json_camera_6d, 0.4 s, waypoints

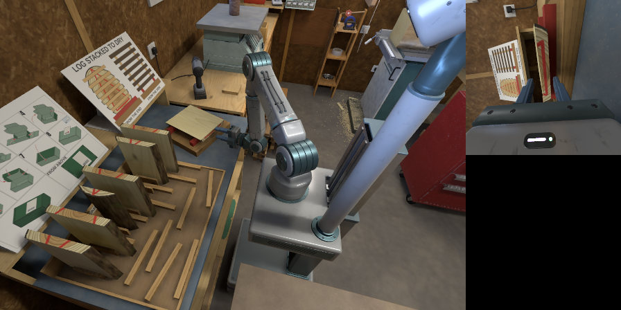R -76 -113 1145, -88 -28 38, 7 72 69, 40. Base. Camera 844, 2 -68 -73
{"arm": {"position": [-0.076, -0.113, 1.145], "rotation": [0.470, -0.632, 0.616, 0.071, 0.723, 0.687], "gripper": 0.040}, "base": [0.000, 0.000, 0.000]}

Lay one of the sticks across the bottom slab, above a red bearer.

{"arm": {"position": [-0.101, -0.099, 1.109], "rotation": [0.183, -0.693, 0.698, 0.384, 0.704, 0.598], "gripper": 0.040}, "base": [0.000, 0.000, 0.000]}
